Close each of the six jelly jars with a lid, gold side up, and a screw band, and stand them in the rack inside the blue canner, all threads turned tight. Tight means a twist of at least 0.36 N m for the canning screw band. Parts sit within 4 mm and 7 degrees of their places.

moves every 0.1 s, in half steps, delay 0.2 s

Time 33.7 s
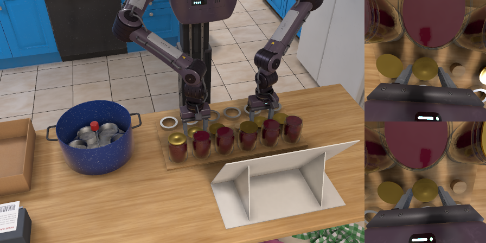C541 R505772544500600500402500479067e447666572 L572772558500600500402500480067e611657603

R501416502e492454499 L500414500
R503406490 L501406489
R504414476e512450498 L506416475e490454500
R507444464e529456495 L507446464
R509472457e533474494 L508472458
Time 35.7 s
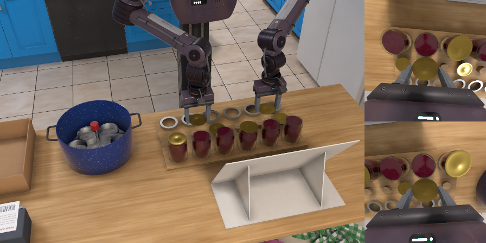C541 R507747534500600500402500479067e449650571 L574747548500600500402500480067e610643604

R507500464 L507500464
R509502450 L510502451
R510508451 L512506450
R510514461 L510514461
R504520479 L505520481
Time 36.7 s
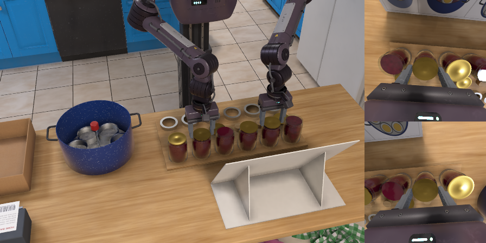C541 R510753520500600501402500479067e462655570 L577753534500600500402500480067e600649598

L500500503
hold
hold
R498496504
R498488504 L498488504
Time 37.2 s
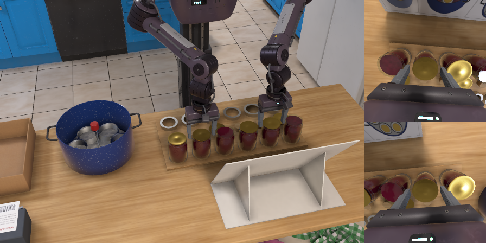C541 R510754520500600500402500480079e462656570 L577754534501600500402501480079e600650598

R499478506 L499478506
R503468510 L505468509
R508464519 L512464518
R520476538 L521476539
R535490557 L533492558
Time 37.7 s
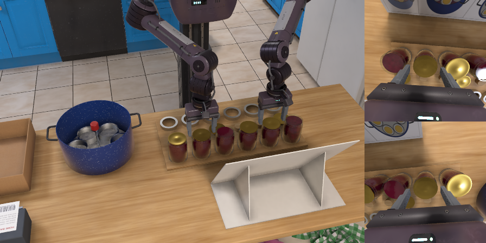C541 R511750521500600500402500480079e460653570 L577750535500600500402500480079e602647599

R544504575 L544506575
R550514583 L550514583
R546522578 L548524580
R541526567e524514499 L539526566e552522540
R527526550 L527524547
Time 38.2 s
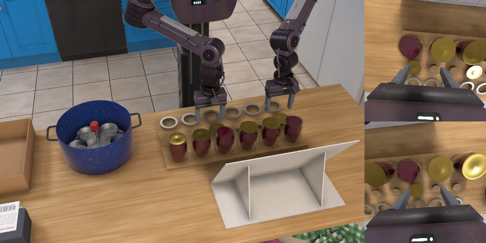C541 R520748536500600500402500480079e459653570 L587748550501600500402500480079e618643609

R515522532 L516520530
R506514518 L506512518
R503506510 L502506512
R499500506
hold
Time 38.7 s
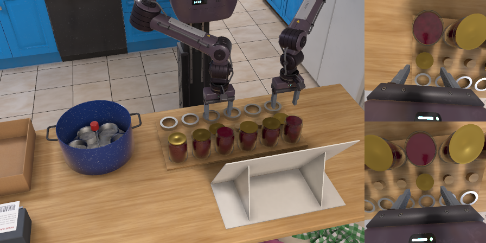C541 R528755548500600500402500480079e463656570 L594754562500600500402500480079e627647617

hold
hold
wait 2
R496498501 L497498502
hold
hold
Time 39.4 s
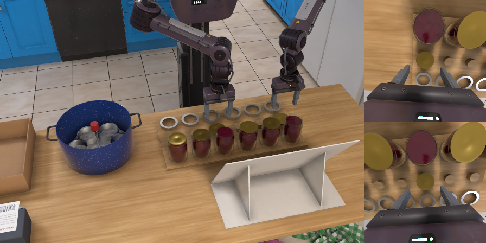C541 R528755548500600500402500480079e463656570 L595755562500600500402500480079e628647617

hold
R497508502 L497506502
R497520502 L497518502
R497536502 L500536503
R498550504 L501550502498498501500
R498558504 L500558503
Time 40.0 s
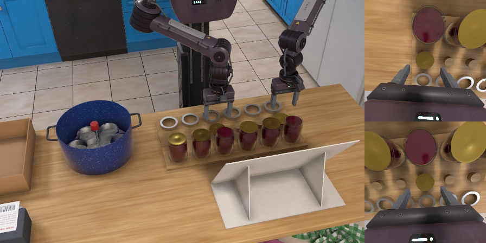C541 R527757548500600500402500480079e463657570 L594757563500600500402500480079e627648617

R498556501 L500554503500500500500
R498542501 L497540502
R497524502 L497524502
R497510502
L498500504
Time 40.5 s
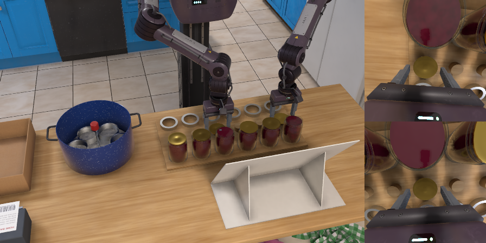C541 R528771548500600500402500480079e466666571 L595771563500600500402500480079e625656614

hold
R497498502500502500485 L498498501500500500485
hold
hold
hold
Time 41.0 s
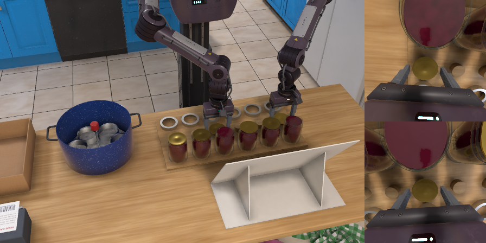C541 R527773549500600500402500480079e467666571 L595772563500600500402500480079e625657614

hold
hold
R498496501
R498484501 L498484501
R498468501 L498466501
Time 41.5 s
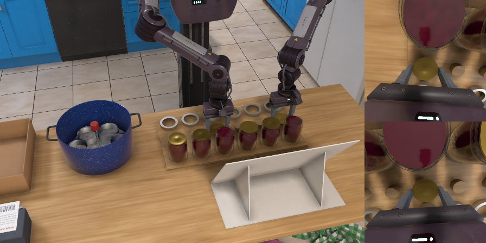C541 R527773549500600500402500481067e467666571 L595772563500600500402500480067e625657614

R497440502 L497438502e505462506
R497416502 L498416501
R500406490 L501408489
R503416478 L501416476
R505444465e518466501 L506444462
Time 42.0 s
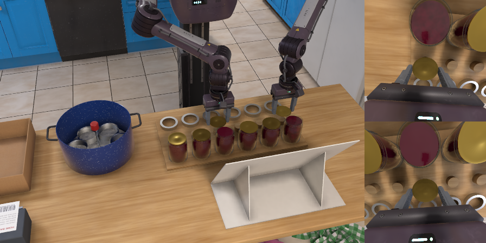C541 R528763548500600500402500481067e464660570 L595763562500600500402500480067e627650617

R508472458e530472502 L506472457
R505490468e527482502 L504490469
R502494483e520486502 L502494483
hold
R498498504
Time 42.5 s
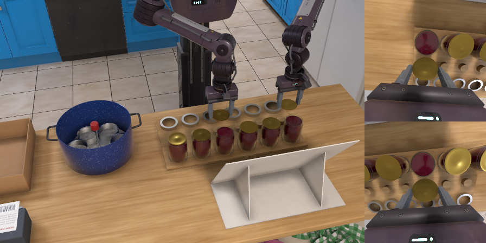C541 R529747539500600500402500481067e467651570 L596747553500600500402500480067e624644615

hold
hold
hold
hold
R499498493 L499498493
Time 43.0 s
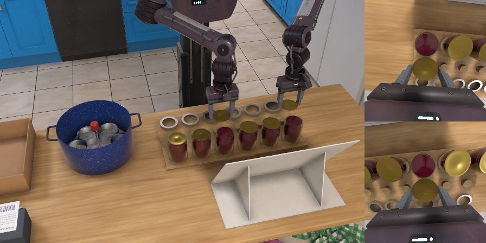C541 R530747539500600500402500481067e468650570 L596747553500600500402500480067e624644614

R501498482 L501498482
R506500462 L506500462
R509502450 L510502449
R507508448 L510508449
R508514458 L508514458
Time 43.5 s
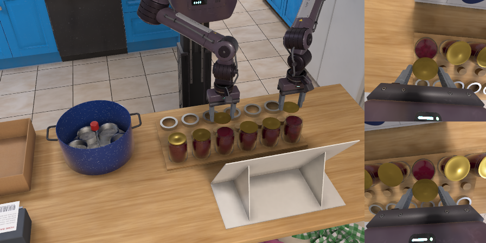C541 R531747534500600500402500481067e472651571 L597747548500600500402500480067e621645611

R503520478 L504520479
R499522496 L499522496
R495518504 L498518504
R495510504499500498512 L497508502499500498512
R497504502
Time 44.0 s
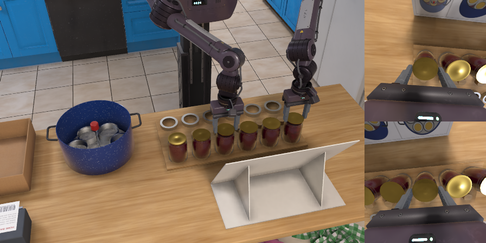C541 R533752524500600500402500481067e481655572 L600752538500600501402500480067e614650605

L497500502
hold
hold
hold
R497496505 L498496504
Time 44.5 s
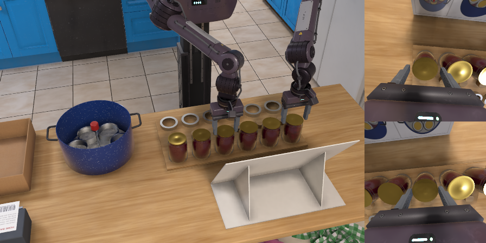C541 R533754524500600500402500481075e481656572 L600754538500600500402500480079e613651605

R497486505 L498486504
R494476505500498500505 L497474505500498500505
R488468507500492500500 L489466509500488500500
R478466515500484500500 L477466516500474500500
R463478527500466500500 L460478529500452500500e507494505
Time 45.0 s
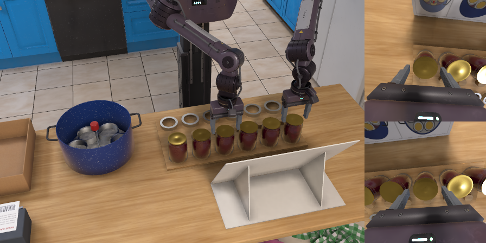C541 R533751525500600500402500480084e480655572 L599751538500600500402500479079e614649606

R444490539500448500500 L444492542500430500500
R429498549500434500500 L429498549500410500500
R419500556500426500500 L422500556500398500500
R416500559500422500500 L419500556500396500500
R416502559500420500500 L421504558500396500500e495522494
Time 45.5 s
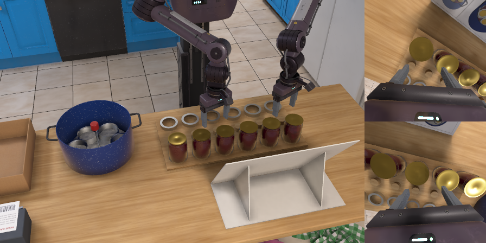C541 R523747531500600500413500450084e464646571 L590747545500600500420500440084e618649609

R418512560502420499500e424488517 L419512559500394500500
R419520559503420500500e425504518 L418520557501392502500
R419530559501422502500e424524520 L418530557501392502500
R423536554500422500500e419538523 L421538555500394500500
R429542551500428500500e427544524 L427542553500402500500e464532477
